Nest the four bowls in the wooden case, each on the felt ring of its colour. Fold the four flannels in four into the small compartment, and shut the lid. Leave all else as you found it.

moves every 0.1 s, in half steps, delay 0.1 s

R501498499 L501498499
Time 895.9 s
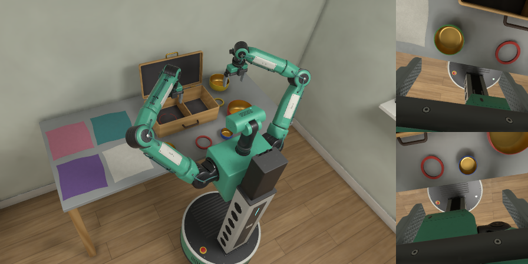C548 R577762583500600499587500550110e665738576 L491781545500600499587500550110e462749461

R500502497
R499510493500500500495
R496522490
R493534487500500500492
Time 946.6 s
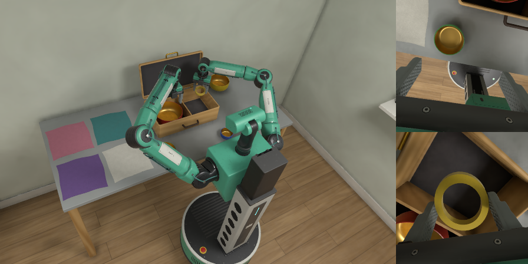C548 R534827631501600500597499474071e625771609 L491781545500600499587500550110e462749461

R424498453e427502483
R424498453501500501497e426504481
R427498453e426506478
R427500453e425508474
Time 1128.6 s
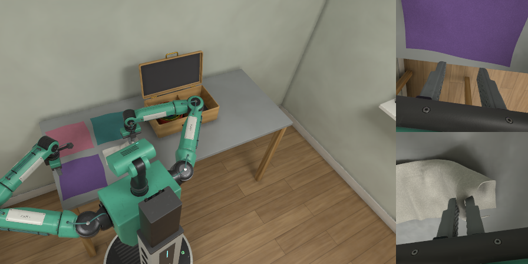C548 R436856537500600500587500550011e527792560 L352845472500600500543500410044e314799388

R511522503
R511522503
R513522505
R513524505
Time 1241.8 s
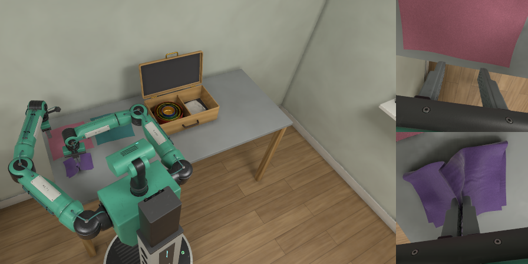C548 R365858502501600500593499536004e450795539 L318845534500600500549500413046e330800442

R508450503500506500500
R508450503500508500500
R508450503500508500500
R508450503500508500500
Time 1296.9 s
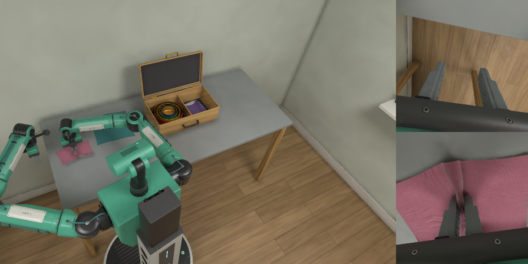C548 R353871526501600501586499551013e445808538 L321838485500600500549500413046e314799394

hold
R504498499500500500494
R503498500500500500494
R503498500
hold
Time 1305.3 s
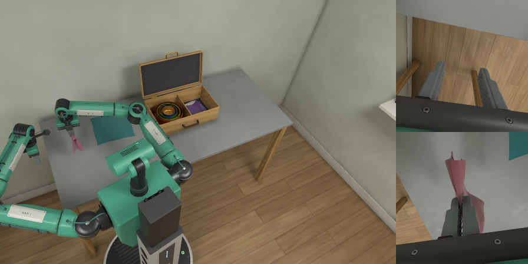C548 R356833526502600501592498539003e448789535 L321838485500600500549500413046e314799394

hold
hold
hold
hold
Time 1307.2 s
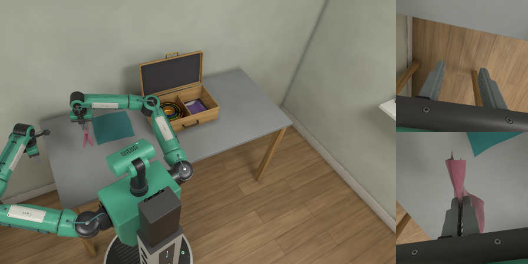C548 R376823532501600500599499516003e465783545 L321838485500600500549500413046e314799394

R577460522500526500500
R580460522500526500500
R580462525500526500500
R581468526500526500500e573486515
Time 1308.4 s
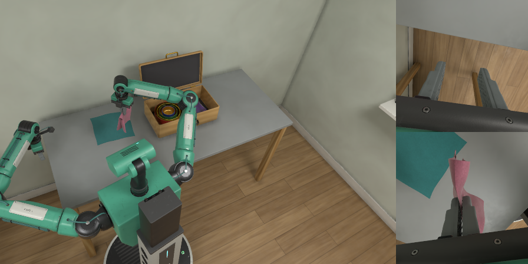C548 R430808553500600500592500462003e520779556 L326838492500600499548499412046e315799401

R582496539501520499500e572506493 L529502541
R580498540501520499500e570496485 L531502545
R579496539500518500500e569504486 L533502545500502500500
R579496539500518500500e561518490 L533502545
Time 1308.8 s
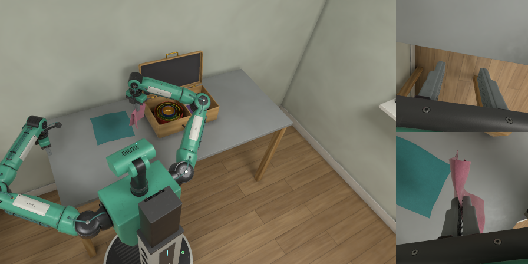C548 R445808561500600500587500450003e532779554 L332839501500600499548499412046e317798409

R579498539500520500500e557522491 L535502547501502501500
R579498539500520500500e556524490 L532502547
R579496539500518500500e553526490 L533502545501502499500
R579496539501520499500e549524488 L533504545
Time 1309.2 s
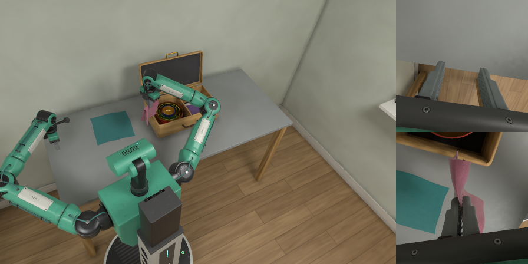C548 R465808572499600500578500437003e550786550 L340840512500600499547499412046e321797422

R579496539501520499500e544520486 L531502545
R579496539500518500500e543520485 L531502545501502501500
R579496539500518500500 L532502544
R578496537501518499500 L532502544
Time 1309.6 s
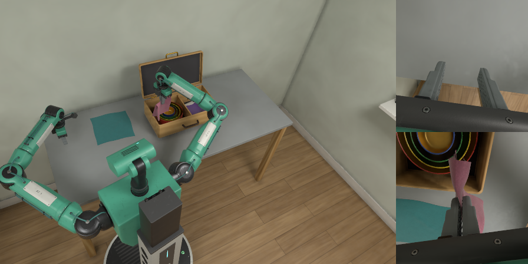C548 R483808581499600500568500426003e561791547 L347841523500600500546500411046e325797433

R578496537501518499500e533512483 L531502545500502500500
R578496537501516499500e534500477 L531502545
R579496539500512500500e532498476 L532502544
R576498539500510500500e529500479 L532502544501502499500
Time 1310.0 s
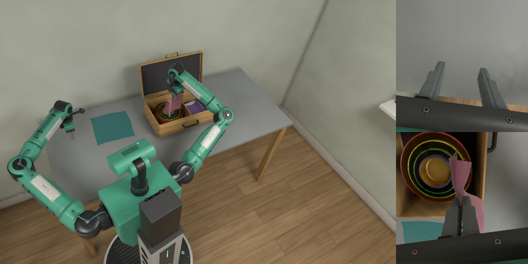C548 R500807590500600500559500419003e569793542 L354841534500600499545499411046e332797444

R576498539501510499500e523498481 L532504544
R578498540501508499500e521500484 L531504545
R576498542501506499500e516498485 L531502545
R576500542501506499500e512498489 L532500544501502501500
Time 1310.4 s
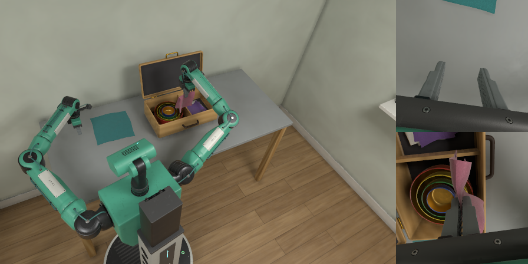C548 R517808599500600500554500416003e575793538 L361842544500600500544499410046e340797454

R578500540501506499500e510498491 L531502542
R576502539500506500500e507498493 L532502544
R572510537501506499500e504508499 L532504544
R565524535501504499500e506520500 L531504542501502499500
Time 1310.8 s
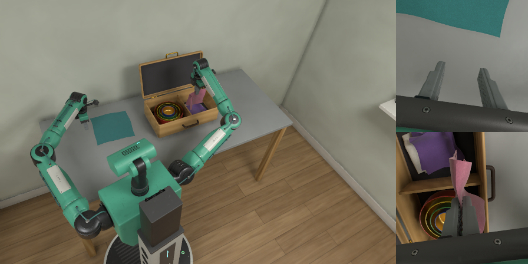C548 R534809608500600500550500413003e577794536 L368843555500600500543500410046e349798464

R553540528501504499500e507528505 L527502541
R539550519e510532502 L525500536
R522552509500502500500e510532499 L521502529501502501500
R511550503e507532502 L519500523
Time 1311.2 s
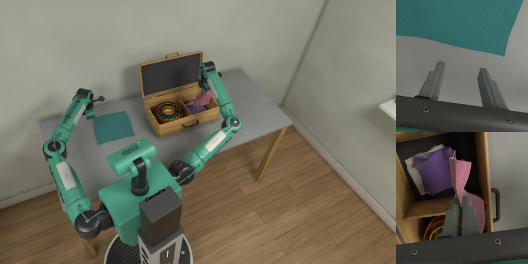C548 R543820614500600500548500412003e580802536 L374844564500600500542500409046e359799472

R504544499 L515500519
R500536497 L511500515
R497528497 L508498509
R499522499 L506498503
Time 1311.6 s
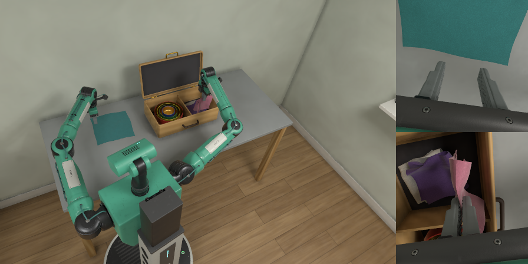C548 R544829614500600500548500412003e582807535 L376844568500600500542500409046e365800475

R500516497 L503498500
R499510496
hold
hold
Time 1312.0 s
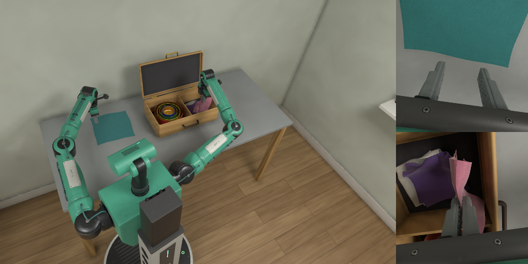C548 R544832614500600500548500412003e582808535 L377844568500600500542500409046e366800476

R500496497
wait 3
R499496496 L497498494
R497496494
hold
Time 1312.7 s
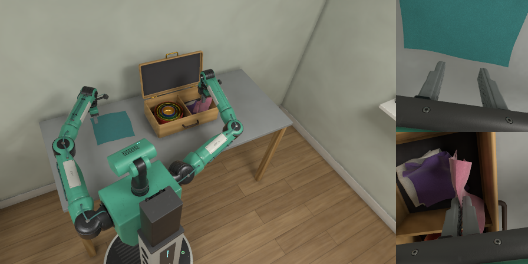C548 R544832614500600500548500412003e582808535 L376844568500600500542500409046e366800475

hold
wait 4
R499498499
R496502501
R496506504
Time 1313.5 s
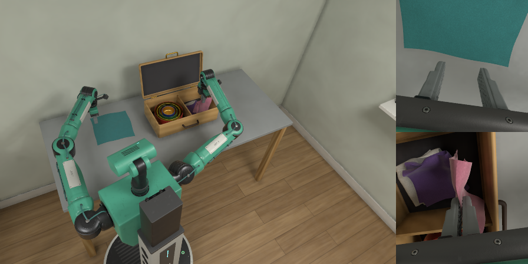C548 R543833614500600500548500412003e582808535 L376844568500600500542500409046e366800475

R494510508
R492512512
R491516514500502500500
R489518515
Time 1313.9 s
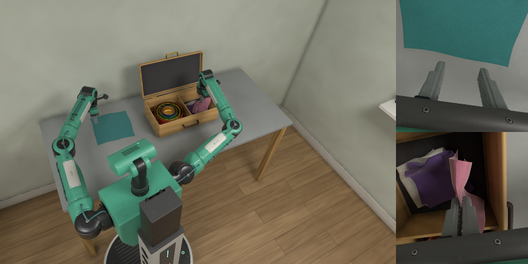C548 R542836617500600499548499412003e580807536 L376844568500600500542500409046e366800475

R489518515
R488518514
R488520514
R489520515
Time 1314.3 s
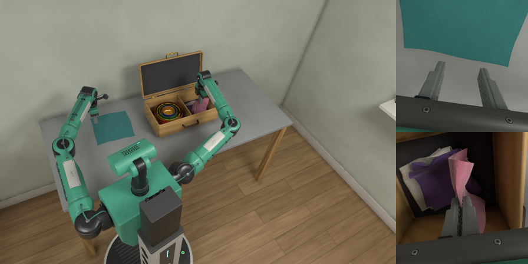C548 R540840620500600499547499412003e579806538 L376844568500600500542500409046e366800475

R489518515
R489518515
R491520514
R491518514
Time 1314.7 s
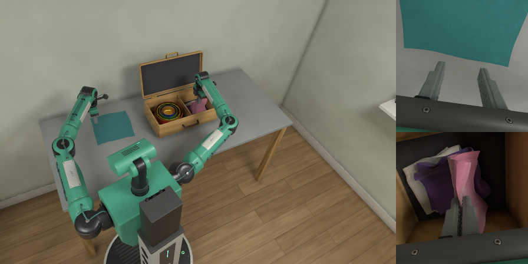C548 R538845624500600500547499412003e576805540 L376844568500600500542500409046e366800475

R491518514
R489518515
R488520514
R488520514
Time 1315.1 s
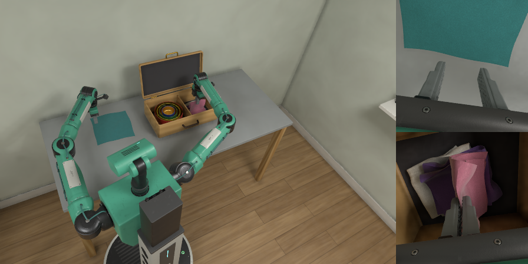C548 R535851629500600500547500412003e572804543 L376844568500600500542500409046e366800475

R491520514
R489518515
R489518515
R489518515
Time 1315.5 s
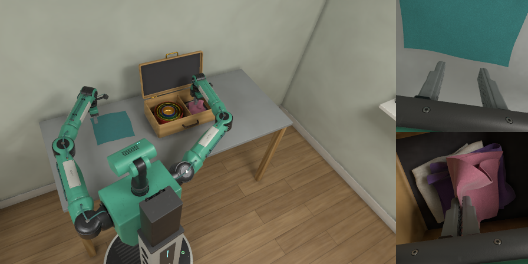C548 R533855632500600500548500412003e569803545 L376844568500600500542500409046e366800475

R491516514
R491514511
R491512508
R494506505
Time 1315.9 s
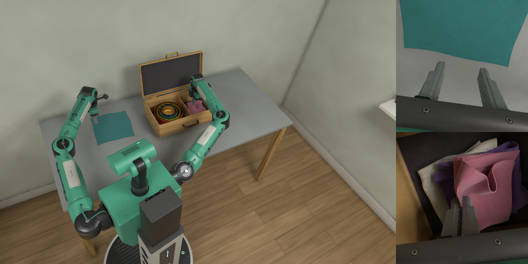C548 R531859636500600500547500412003e565803548 L376844568500600500542500409046e366800475

R497502503
hold
hold
hold
R496496501
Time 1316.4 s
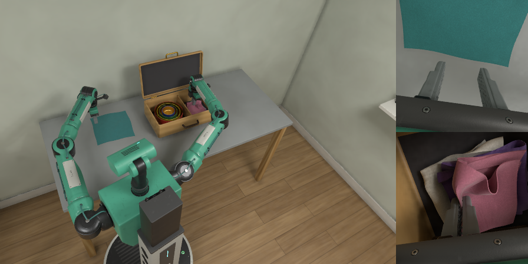C548 R531860637500600500547500412003e564803549 L376844568500600500542500409046e366800475

R493496507500500500510
R493498507500500500509
R495498507501500501511
R495496507506500503500
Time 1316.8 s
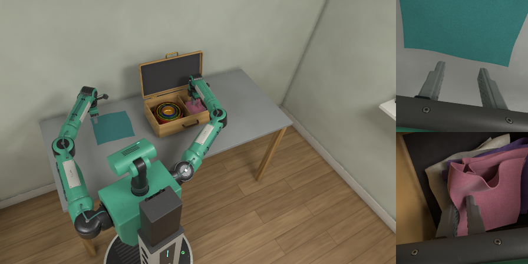C548 R529861639500600500547500412012e561803550 L376844568500600500542500409046e366800475

R494494505510500505516
R494494505514500506500
R494494505517500509500
R494494508517500509500
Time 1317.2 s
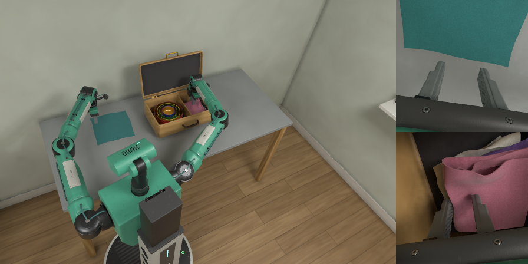C548 R528860641495599510547511412028e565804548 L376844568500600500542500409046e366800475

R493492510517500509500
R493492510515500511500
R493490510515500511500
R493490510515500508500
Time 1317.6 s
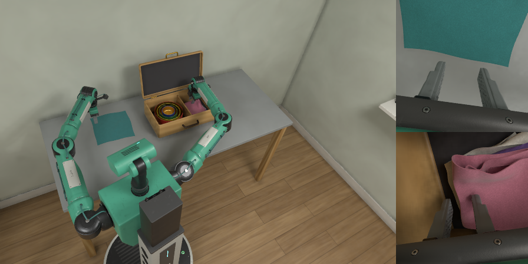C548 R527859643489597520546523414028e569806546 L376844568500600500542500409046e366800475

R493486510514500506500
R494480508
R496478504
R496480498497500500500
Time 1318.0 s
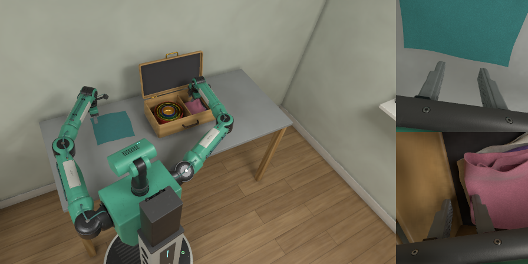C548 R525856646485595527545531416028e570807545 L376844568500600500542500409046e366800475

R499484493494500497506
R500478489492500494500
R501468480488500492511
R500454470483500491500
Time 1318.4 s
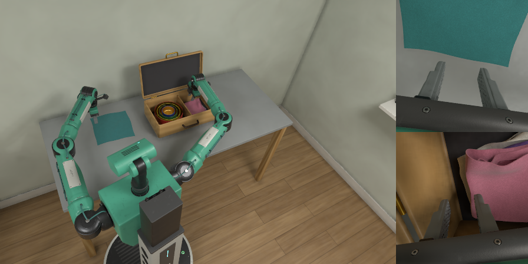C548 R525852644489597520546523414041e568804546 L376844568500600500542500409046e366800475

R499446463481500488500
R496440455482500489500
R497440449486500491504
R497442449488500492500e497476494
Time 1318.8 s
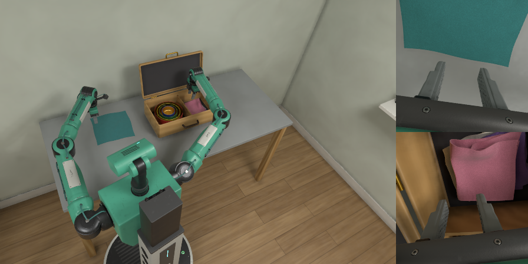C548 R525839635496600508547509412045e566800546 L376844568500600500542500409046e366800475

R496448452489500494500
R495456459493500495500
R497466467494500497500
R498476477494500497500
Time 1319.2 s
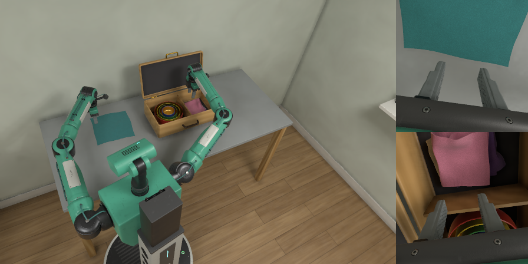C548 R524830627499600502547502412045e567796545 L376844568500600500542500409046e366800475

R498484486
R498492491
hold
hold
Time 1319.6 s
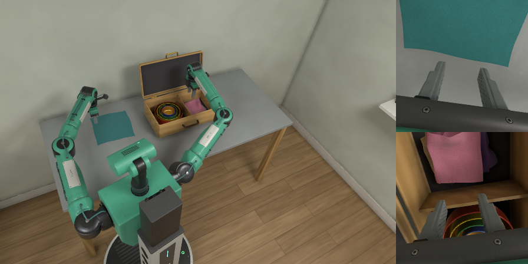C548 R524828625500600500547500412045e567796545 L376844568500600500542500409046e366800475

R495498494
R486496491
R474496483
R463496477
R449498471
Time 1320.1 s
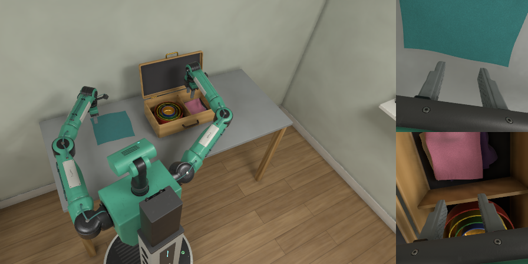C548 R520828623500600500548500412045e566796545 L376844568500600500542500409046e366800475

R438498465
R427498459e483486508
R418496455e477478507
R413496452
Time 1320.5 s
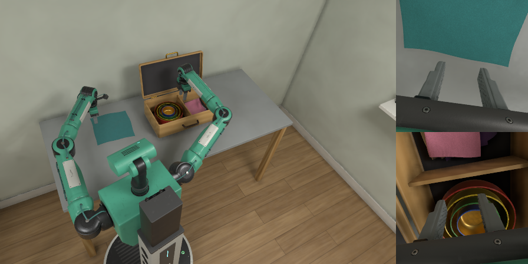C548 R505829616500600501547500412045e564793546 L376844568500600500542500409046e366800475

R413498452499500501500
R413498452
R413496452
R412498451e454474515
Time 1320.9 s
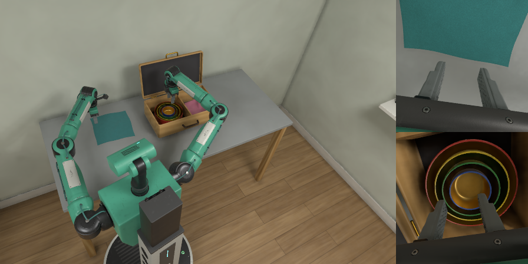C548 R486828606500600500547500412045e557790549 L376844568500600500542500409046e366800475

R412498451
R413496452
R411500454
R410504458e436478516
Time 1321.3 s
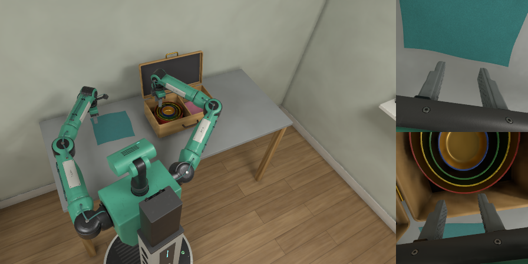C548 R466828596500600500547500412045e546784552 L376844568500600500542500409046e366800475

R410510463499502501500e430478515
R408516470
R409524478500502500500
R410530485500504500500
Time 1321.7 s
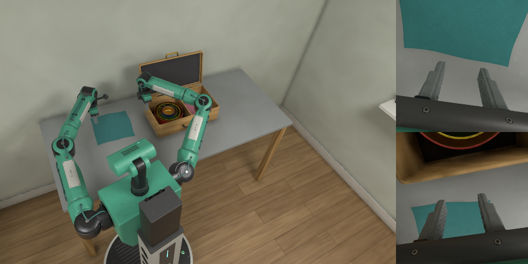C548 R449831590500600500546500411045e535781554 L376844568500600500542500409046e366800475

R414532492499506501500
R421534497
R434532499500504500500e428506507
R446524500
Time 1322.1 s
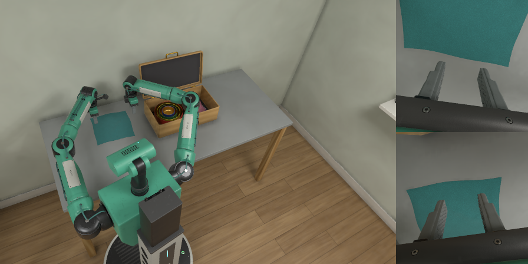C548 R428840588501600499543499410045e514782557 L376844568500600500542500409046e366800475

R459518500501504501500
R472512499
R483506499
R493500498500500500500
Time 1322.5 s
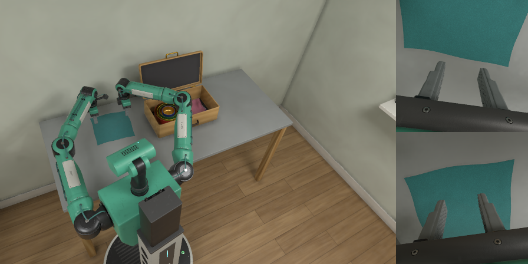C548 R420844589501600499541499409045e507783558 L376844568500600500542500409046e366800475

hold
hold
R500502497 L499502496
R500508497 L499508496
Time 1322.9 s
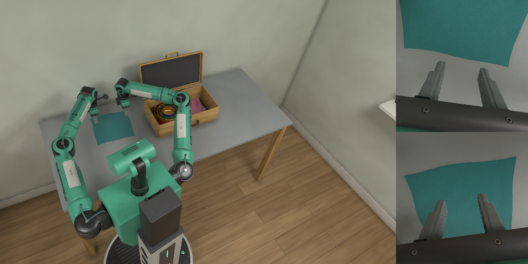C548 R419844589501600499541499409045e507783558 L376844568500600500542500409046e366800475

R501516499 L500516497
R501524499 L500524497
R503534497 L501534499
R504542499 L501544499e501520504
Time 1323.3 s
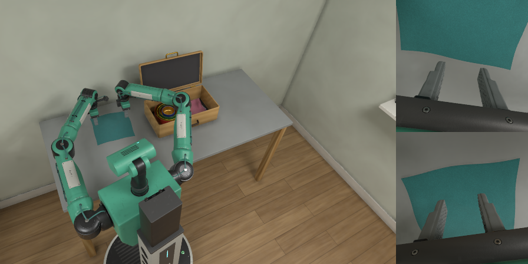C548 R420850589501600499541499409045e507786559 L376850568500600500542500409046e364803475

R504550499 L500550497
R504554499 L499554499
R503552500 L500552500
R503546500e491518505 L500546500
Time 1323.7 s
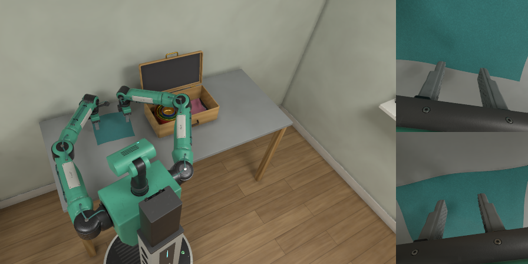C548 R421862589501600499541499409045e508791560 L376862569500600500542500409046e363808476

R503536497 L500538497
R503526497 L500526497
R501518499 L500518497
R500510497 L500510497
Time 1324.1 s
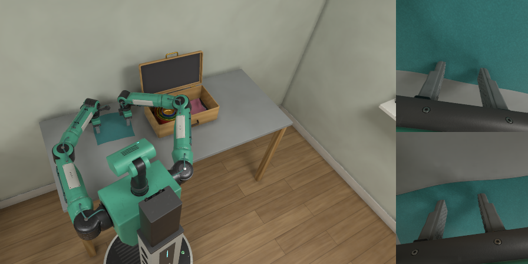C548 R421869589501600499541499409045e508793561 L376869569500600500542500409046e363812476

R500504497 L500504497
hold
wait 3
R500500497 L499500496
R500504497 L499504496
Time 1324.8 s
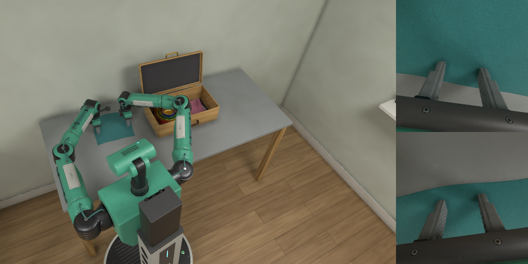C548 R421870589501600499541499409045e508793561 L376870569500600500542500409046e363813476

R500506497 L500506497
R500504497 L500506497500500500497
R499504499 L500506497500500500509
R499506499
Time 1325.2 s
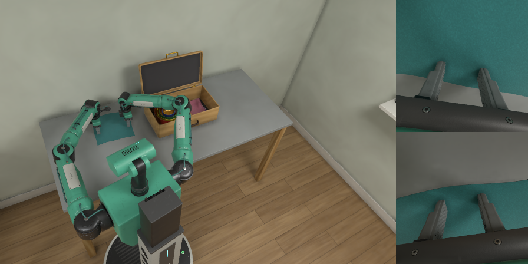C548 R421871589501600499541499409045e508794561 L376870569500600500542500409043e363813476

R499506499
hold
hold
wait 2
R500506497500500500493 L500506497500500500492
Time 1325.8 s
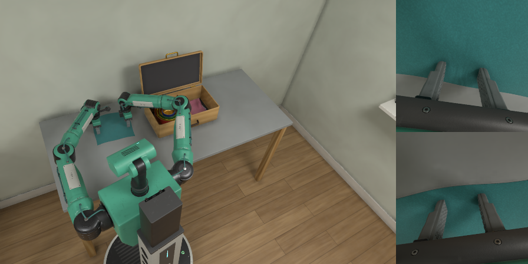C548 R421871589501600499541499409045e507794561 L376870569500600500542500409045e363813476

hold
hold
R499504499
R499504499500500500492 L500506497499500499492
